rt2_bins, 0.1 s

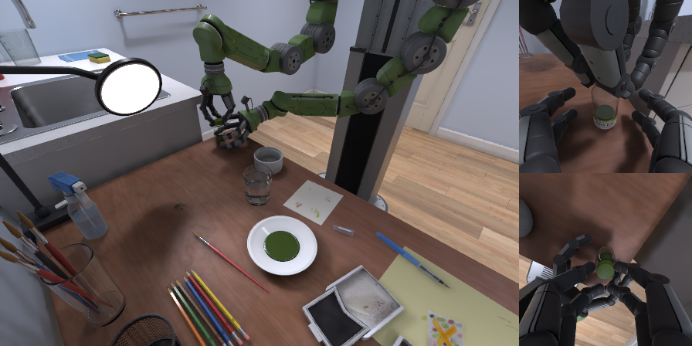R 545 -239 95, 1 0 -100, 52 -86 1, 25, tips 19 -21 146, 18 20 146, -18 9 146, -18 -10 145. L 554 -232 39, 94 -25 -25, -26 -97 0, 91, tips 19 56 147, 18 -51 147, -18 -52 147, -18 50 147. Camera 971 411 459, -54 -58 -62, -73 69 -1

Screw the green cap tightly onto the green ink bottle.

0 128 128 128 128 128 128 170 128 129 128 128 127 128 128 128 128 128 127 128 123 130 130 128 128 128 103 128 126 128 128 131 124 128 131 124 128 125 124
